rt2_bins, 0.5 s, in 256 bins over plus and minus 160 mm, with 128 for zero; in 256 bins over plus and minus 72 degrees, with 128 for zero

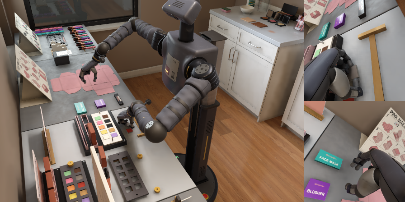R 471 -399 163, 0 0 -100, 98 -18 0, 42, tips 15 18 124, 23 75 126, 6 75 126, -10 41 66, -21 39 59. L 342 -88 -5, 0 0 -100, -39 92 0, 18, tips 16 -24 106, 17 -70 107, 6 -44 73, -10 -40 65, -21 -39 59. Base. Camera 726 1104 1019, -34 -75 -56, -91 41 1

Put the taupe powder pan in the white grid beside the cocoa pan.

0 128 128 128 128 128 128 143 128 128 128 128 128 128 128 128 128 128 128 128 128 128 128 128 128 128 128 128 128 221 129 126 128 128 130 128 128 128 125 128 128 125 129 127 126 128 128 128
